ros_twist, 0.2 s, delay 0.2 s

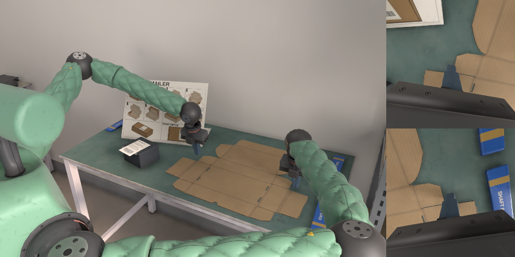R 891 -231 23, 20 6 -98, 29 -96 0, 0. L 767 182 39, 20 6 -98, 28 -96 -1, 0. Camera -16 -739 770, 57 69 -45, 76 -65 -4

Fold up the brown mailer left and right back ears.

right_twist: {linear: {x: -0.002, y: -0.002, z: 0.002}, angular: {x: 0.00, y: 0.00, z: 0.00}}
right_gripper: {position: 0.000}
left_twist: {linear: {x: 0.002, y: -0.005, z: 0.002}, angular: {x: 0.00, y: 0.00, z: 0.00}}
left_gripper: {position: 0.000}
